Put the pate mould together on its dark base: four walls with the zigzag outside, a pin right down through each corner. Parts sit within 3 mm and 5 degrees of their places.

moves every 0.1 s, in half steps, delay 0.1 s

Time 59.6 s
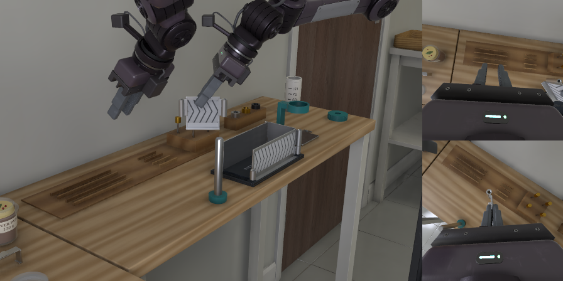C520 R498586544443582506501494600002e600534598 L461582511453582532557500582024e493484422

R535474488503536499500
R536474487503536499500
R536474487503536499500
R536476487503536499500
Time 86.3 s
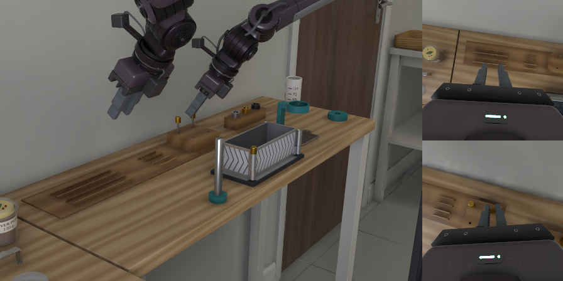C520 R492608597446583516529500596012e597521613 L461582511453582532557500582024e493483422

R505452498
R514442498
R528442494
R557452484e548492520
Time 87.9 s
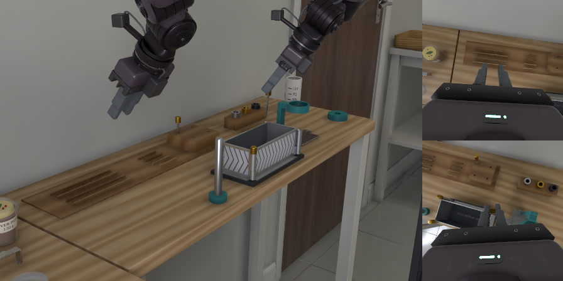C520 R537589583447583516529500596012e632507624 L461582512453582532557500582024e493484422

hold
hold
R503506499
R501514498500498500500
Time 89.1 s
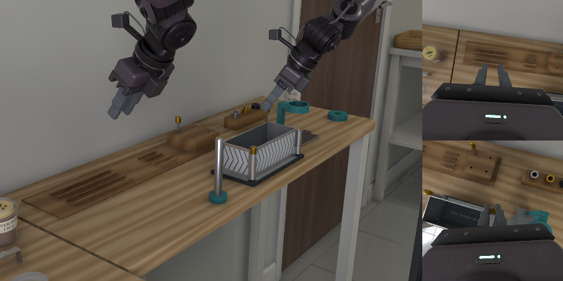C520 R536601583447583516528500596012e629512622 L460582512453582532557500582024e493484422

R504522500
R503518499
hold
R503502499
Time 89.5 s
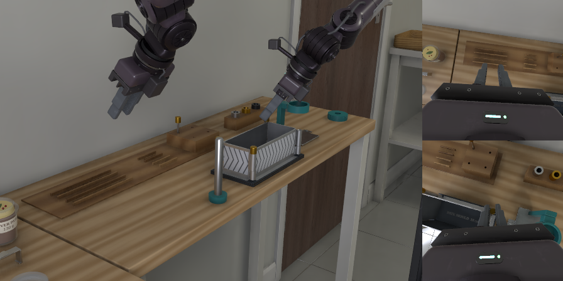C520 R536605583447583516528500596012e628514621 L461582511453582532557500582024e493484422

hold
hold
R502498501500500500513
hold
hold
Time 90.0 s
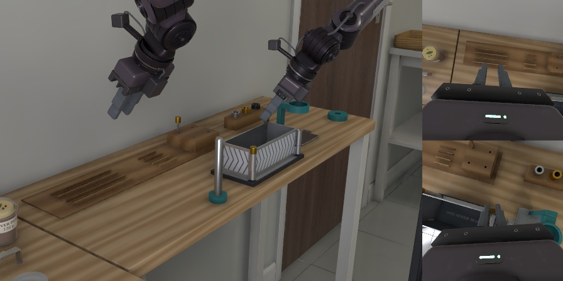C520 R536606583447583516528500596012e628514621 L461582512453582532557500582024e493484422

hold
hold
hold
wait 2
R498476499
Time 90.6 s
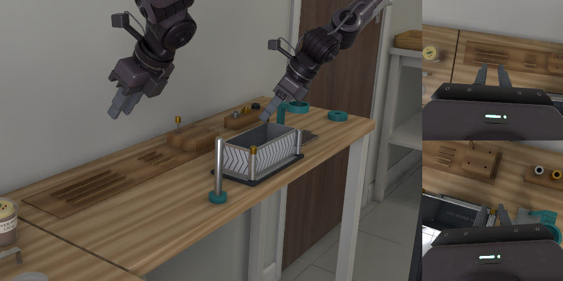C520 R536605583447583516528500596025e628514621 L461582512453582532557500582024e493484422

R488454501500500500504
R459452502500498500500
R429462503500496500500
R409480503500494500500
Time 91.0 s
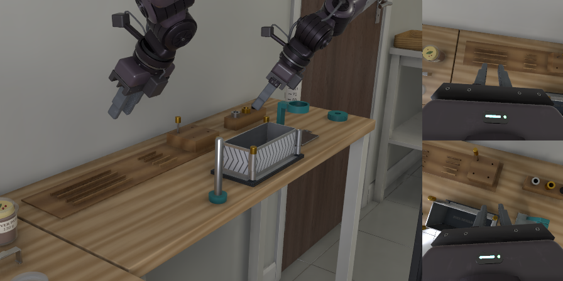C520 R529597583447583515527500596029e627513622 L461582512453582532557500582024e493484422

R402498504
R402504504500496500500
R404504503500494500500
R406504504500494500500
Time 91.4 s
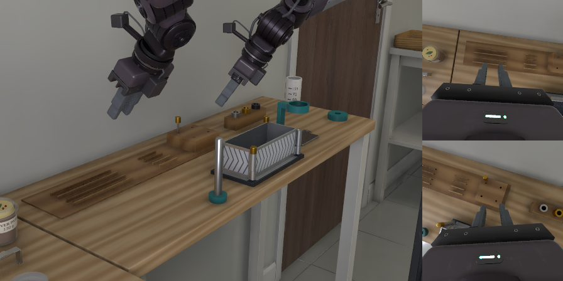C520 R507597584447583513524500597029e612519619 L460582512453582532557500582024e493484422

R411506504499496502500
R424508504499496502500
R442512504
R465514503500498500500
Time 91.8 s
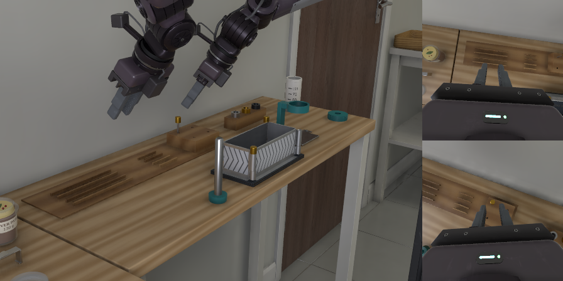C520 R488599585446583511520500598029e596521613 L460582511453582532557500582024e493484422

R486512502
R497508501
R502504501
hold
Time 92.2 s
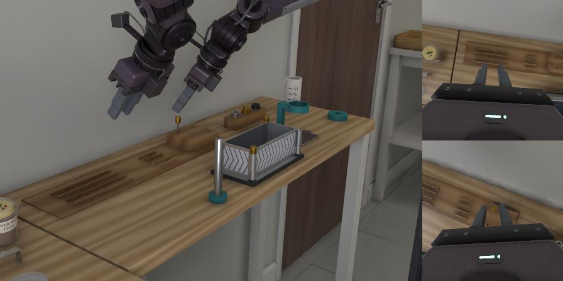C520 R484602585446583511520500598029e591522610 L461582511453582532557500582024e493484422

hold
hold
R496512503
R494524504
R496526503
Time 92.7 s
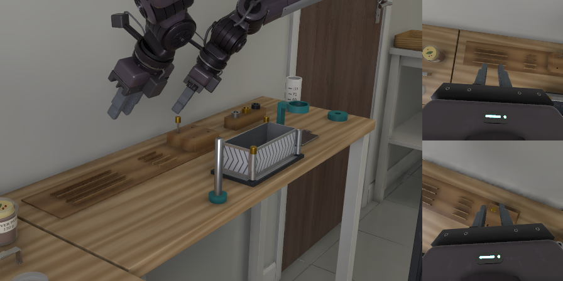C520 R484603586446583511520500598029e591522609 L461582511453582532557500582024e493484422

R500524500
R502514501
hold
hold
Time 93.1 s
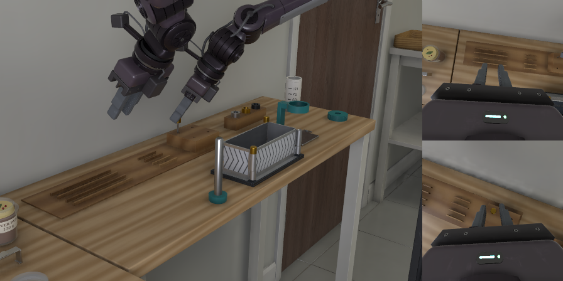C520 R483608586446584511520500598029e589523607 L460582511453582532557500582024e493484422

R504496500502500501470
hold
hold
hold
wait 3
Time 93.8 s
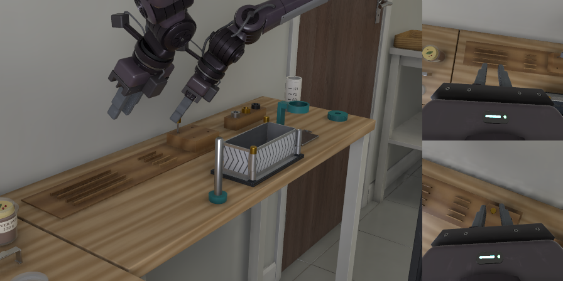C520 R483608586446583512520499598029e589523607 L461582511453582532557500582024e493484422

hold
hold
hold
hold
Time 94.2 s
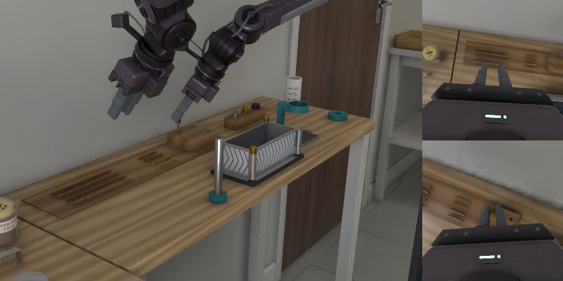C520 R483608586446583512520499598012e589523607 L461582511453582532557500582024e493484422

hold
R502476501
R503454499
R511444501
R524446496
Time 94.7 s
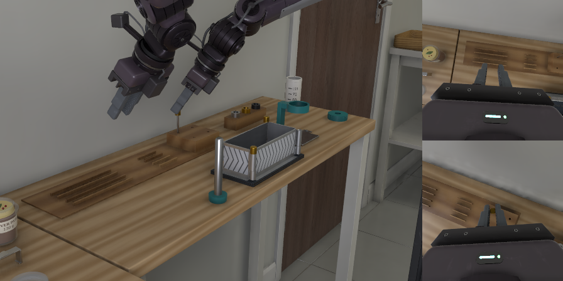C520 R483602586446583511520499598012e590522609 L460582511453582532557500582024e493484422

R553454488
R581468482499500502500
R596476479499498502500
R598480478
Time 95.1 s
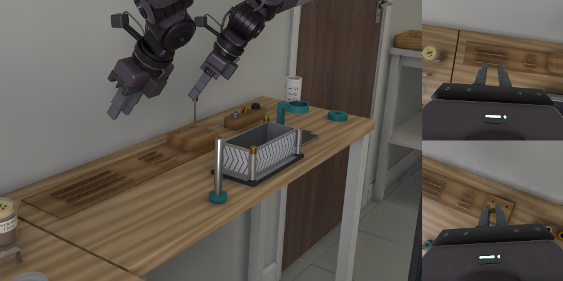C520 R496593583445583511520500598012e600520615 L460582511453582532557500582024e493484422

R597482477
R597482477499498502500
R597482477
R598482478
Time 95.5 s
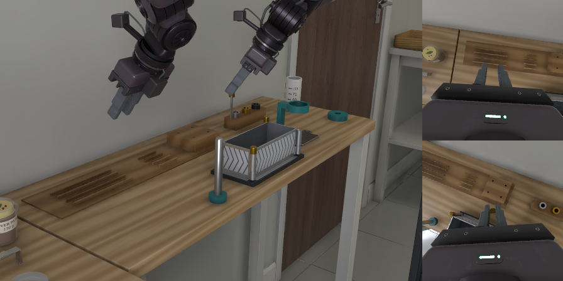C520 R518588578444582510518500598012e616516621 L461582511453582532557500582024e493484422

R599482476500498500500
R598482478
R597486477499498502500
R591492479
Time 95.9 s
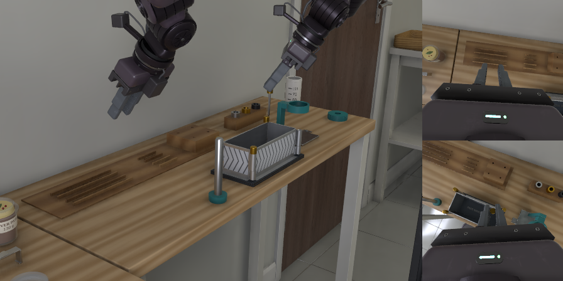C520 R539584573444582509517501599012e631508624 L461582512453582532557500582024e493484422

R576504482
R555518488
R532522494
R513520497
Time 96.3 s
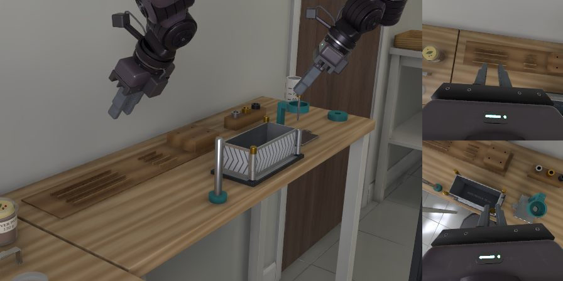C520 R554586570444582509516501599012e640504624 L461582512453582532557500582024e493484422

R504514497
R501506498
R503502499
hold
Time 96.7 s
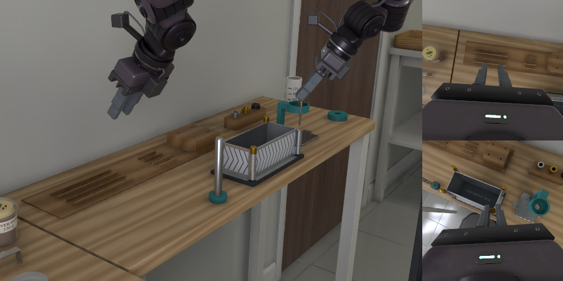C520 R554589569444582509517501599012e640506623 L460582512453582532557500582024e493484422

hold
hold
R502506501502498501500
R502514501
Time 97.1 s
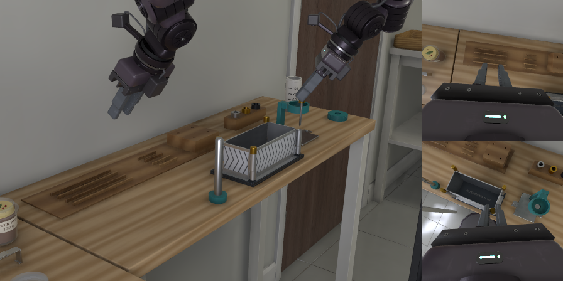C520 R554589569444582509516501599012e640506623 L461582512453582532557500582024e493484422

R503516499
R501516498
R501522498
R503526499
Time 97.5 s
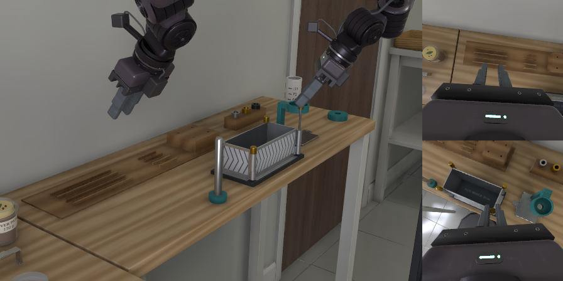C520 R554593569443582509516500599012e639507623 L461582512453582532557500582024e493484422

R504530500
R504532497
R504532497
R503530499
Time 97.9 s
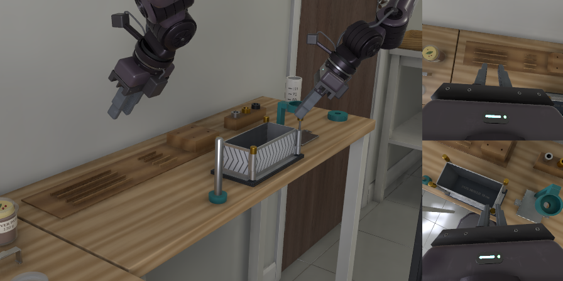C520 R554600569443582509516500599012e637510621 L461582512453582532557500582024e493484422

R503524499
R503518499
hold
R503502499501500498500
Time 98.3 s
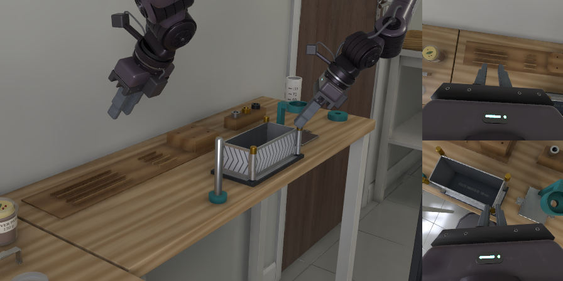C520 R554605569443582509516500599012e636513620 L461582512453582532557500582024e493484422

hold
R503500499500500500500
R503500499500500500513
hold
hold
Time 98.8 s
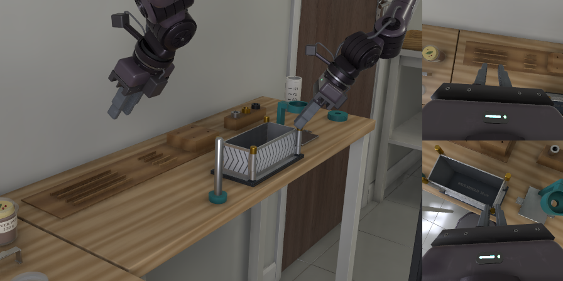C520 R554605569444582509516499599012e635513620 L461582512453582532557500582024e493484422

hold
hold
R502498501
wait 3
R501476503
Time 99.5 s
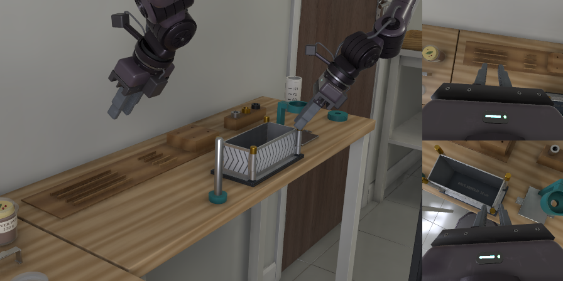C520 R554605569444582509516500599025e635513620 L461582512453582532557500582024e493484422

R502450510499500502540
R502436528
R501430547500500500500
R501434565
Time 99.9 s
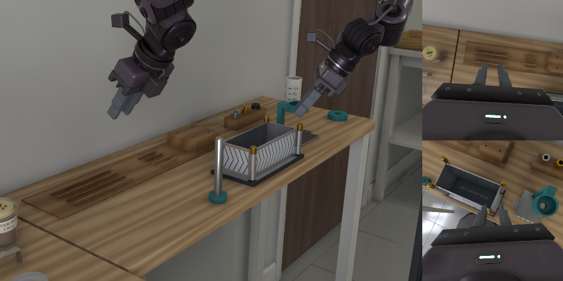C520 R554596572443582509516500599028e639507623 L461582512453582532557500582024e493484422

R500444576
R500452576
R502456572
R503466557
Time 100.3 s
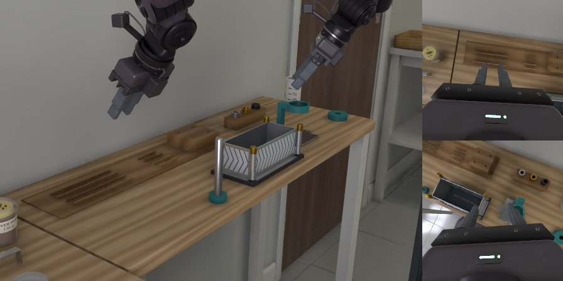C520 R554583588444582509516500599065e649490626 L461582512453582532557500582024e493484422

R503476539
R502488519
R500496504
hold
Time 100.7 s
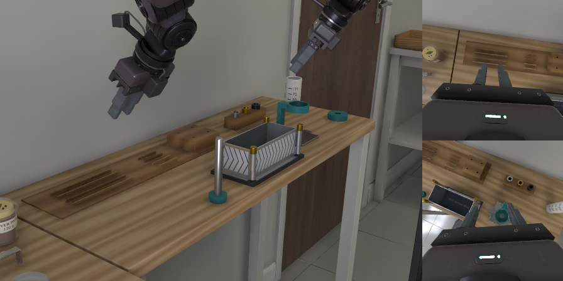C520 R554578598444582509516500599065e653483625 L461582512453582532557500582024e493484422

hold
hold
R503498499
hold
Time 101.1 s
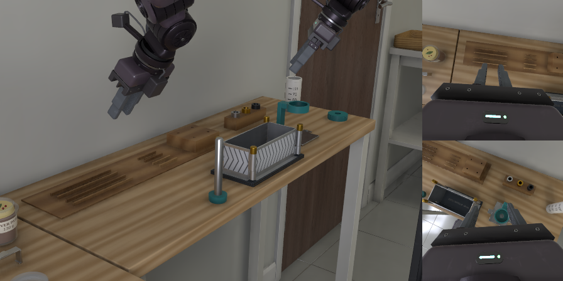C520 R554578598444582509516500599065e653483625 L461582512453582532557500582024e493484422

hold
hold
hold
hold
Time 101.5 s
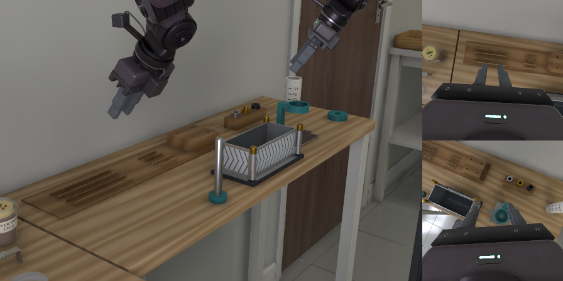C520 R554578598444582509516500599065e653483625 L461582512453582532557500582024e493484422

done
